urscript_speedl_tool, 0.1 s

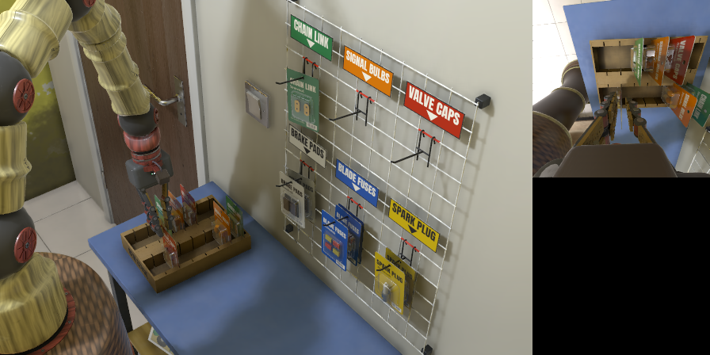R -254 1116 1188, 10 98 -15, 83 0 56, 16. Base. Camera 1249, -1 64 77, 100 1 0

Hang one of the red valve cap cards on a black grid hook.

speedl(in_tool([0.000, 0.000, 0.000, 0.00, 0.00, 0.00]), a=5)
rq_move(255)
set_base([0.000, 0.000, 0.00])
